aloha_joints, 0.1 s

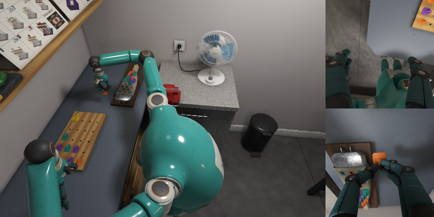R joints 112 108 -88 96 100 -90 21, 434 -534 115, -1 -11 -99, 99 -17 1, 1, tips 0 -9 146, 12 10 146, -12 8 147. L joints 123 72 -54 108 -59 115 -16, 400 189 282, 0 0 -100, 0 -100 0, 126, tips 0 75 145, 12 -74 147, -12 -74 147. Torso joints 412. Base. Camera 53 495 1002, 0 -69 -73, -100 2 -2
[2.149, 1.262, -0.939, 1.882, -1.037, 1.998, -0.286, 1.00, 0.000, 0.075, 0.145, 0.012, -0.074, 0.147, -0.012, -0.074, 0.147, 1.955, 1.886, -1.541, 1.670, 1.741, -1.575, 0.371, 0.01, 0.000, -0.009, 0.146, 0.012, 0.010, 0.146, -0.012, 0.008, 0.147, 0.412, 0.000, 0.000, 0.000]

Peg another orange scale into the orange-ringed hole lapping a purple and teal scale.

[2.149, 1.262, -0.940, 1.882, -1.037, 1.999, -0.286, 1.00, 0.000, 0.075, 0.145, 0.012, -0.074, 0.147, -0.012, -0.074, 0.147, 1.922, 1.983, -1.541, 1.658, 1.742, -1.571, 0.263, 0.00, 0.000, -0.003, 0.143, 0.012, 0.006, 0.145, -0.012, 0.004, 0.145, 0.412, 0.000, 0.000, 0.000]
